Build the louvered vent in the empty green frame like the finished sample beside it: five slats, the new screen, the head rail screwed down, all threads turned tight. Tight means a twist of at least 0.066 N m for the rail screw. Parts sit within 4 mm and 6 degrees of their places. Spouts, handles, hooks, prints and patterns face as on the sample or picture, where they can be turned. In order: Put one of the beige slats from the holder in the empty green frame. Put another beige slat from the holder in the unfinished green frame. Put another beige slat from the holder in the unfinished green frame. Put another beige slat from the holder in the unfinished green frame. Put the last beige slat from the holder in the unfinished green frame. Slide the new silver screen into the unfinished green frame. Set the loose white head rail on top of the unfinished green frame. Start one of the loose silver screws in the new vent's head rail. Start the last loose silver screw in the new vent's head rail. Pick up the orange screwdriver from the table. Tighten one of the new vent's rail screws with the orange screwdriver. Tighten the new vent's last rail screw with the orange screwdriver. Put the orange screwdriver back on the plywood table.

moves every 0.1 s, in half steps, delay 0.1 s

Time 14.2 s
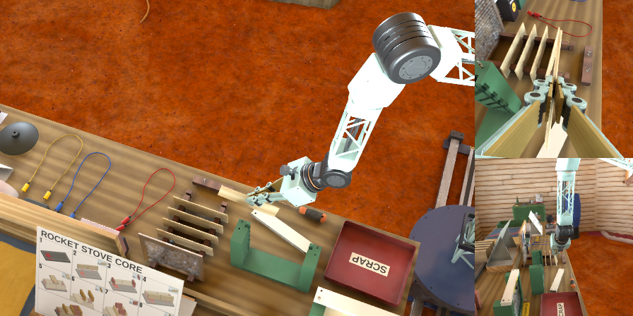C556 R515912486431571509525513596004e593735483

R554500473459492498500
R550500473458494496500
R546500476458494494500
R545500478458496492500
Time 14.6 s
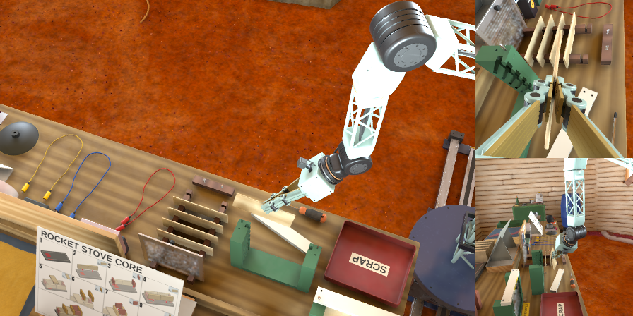C556 R527912480430571487523539589004e592734492

R541502481458496492500
R536504478457496491500
R531512471461494492500
R525528452472494494500
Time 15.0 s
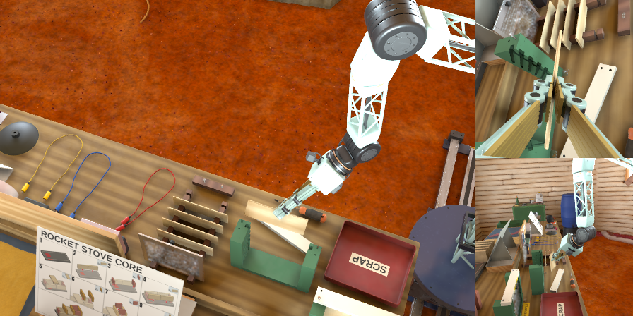C556 R536912475434567467525561575004e590737502

R515536444481496498500
R506528460
R501512485
R500504498
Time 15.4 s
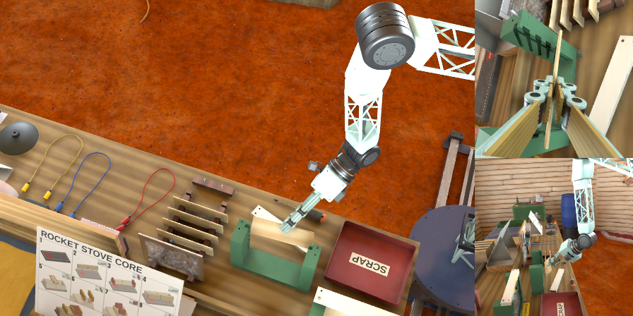C556 R540918465436564456525571566004e586746501

hold
hold
hold
R499506494
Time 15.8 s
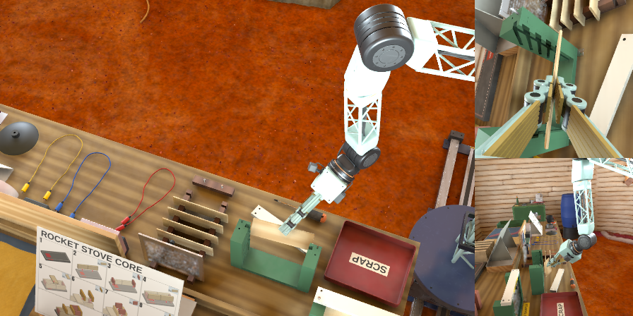C556 R540918465437564456525571566004e586747501

R496512489
R495514487
R495514487
R494510491500500502500
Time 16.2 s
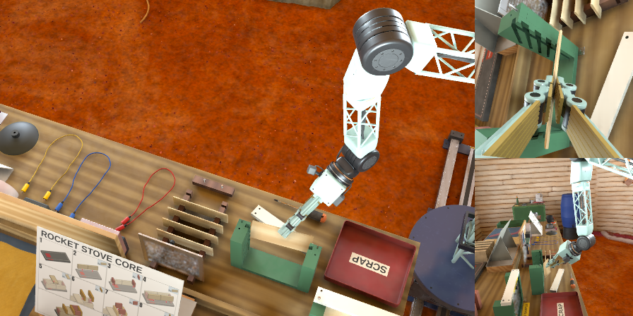C556 R539920463437564456525571566004e585748499

R491508494
R492510491500502502500
R495514487501504504500
R492520483
